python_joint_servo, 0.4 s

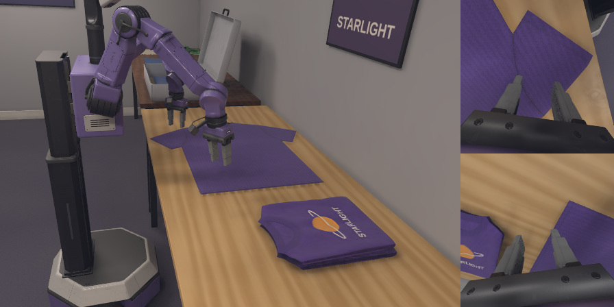R joints 164 10 -35 111 21 -49 -59, 424 -482 970, 16 -3 -99, -51 86 -10, 46. L joints 126 33 54 127 87 73 -68, 368 91 882, 0 0 -100, -79 62 0, 50. Torso joints 688. Base. Camera 117 -1516 1494, 28 86 -42, 96 -28 6
right.servo_j([2.862, 0.168, -0.607, 1.944, 0.364, -0.854, -1.038])
right.gripper.move(0.046)
left.servo_j([2.194, 0.568, 0.950, 2.210, 1.516, 1.276, -1.186])
left.gripper.move(0.050)
torso.move(0.688)
base.move(0.000, 0.000, 0.000)

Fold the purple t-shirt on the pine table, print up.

right.servo_j([2.832, 0.220, -0.529, 2.003, 0.262, -0.777, -1.279])
left.servo_j([2.191, 0.582, 0.943, 2.290, 1.474, 1.251, -0.894])
